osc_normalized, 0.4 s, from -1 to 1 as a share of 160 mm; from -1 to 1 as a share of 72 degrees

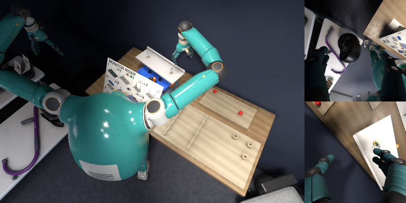R 505 -343 1076, 9 -5 -99, -47 88 -9, 95, tips 0 -61 146, 12 51 147, -12 51 147. L 332 410 1216, -1 -1 -100, 0 -100 1, 126, tips 0 75 145, 12 -74 147, -12 -74 147. Base. Camera -338 -286 1876, 53 10 -84, 13 -99 -3

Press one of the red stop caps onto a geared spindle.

[-0.291, -0.472, -0.153, 0.031, 0.009, -0.211, -0.03, 0.000, 0.065, 0.001, 0.000, -0.087, 0.000, 0.000, -0.087, 0.000, 0.000, 0.000, 0.000, 0.000, 0.000, 0.000, -1.00, 0.000, 0.000, 0.000, 0.000, 0.000, 0.000, 0.000, 0.000, 0.000, 0.000, 0.000, 0.000]
